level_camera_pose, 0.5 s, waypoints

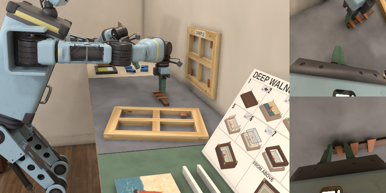R 90 431 1466, 0 100 1, 21 0 -98, 36. L -38 344 1607, 47 82 -33, -57 0 -82, 0. Base. Camera 459, 0 30 95, 100 -1 0
R523608617500600501521500402036 L491586652547582467443500418000 B500500500

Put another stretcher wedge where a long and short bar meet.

R523609616500600501520501402029
